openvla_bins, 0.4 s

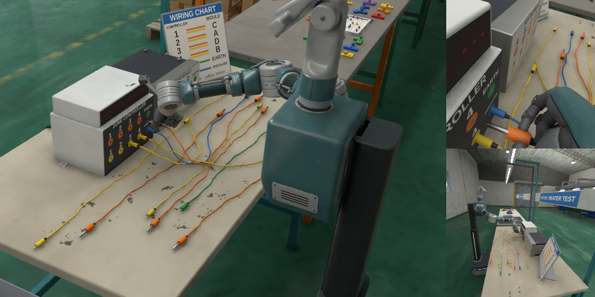R -217 -70 1965, -47 68 55, 43 -37 82, 3, tips 18 34 106, 19 59 109, 7 45 63, -10 43 56, -22 42 51. Base. Camera 1948, 7 -85 -53

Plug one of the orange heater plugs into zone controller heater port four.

117 130 131 131 119 135 0 128 128 128 128 128 128 128 128 128 128 128 128 128 128 128 128 128 128
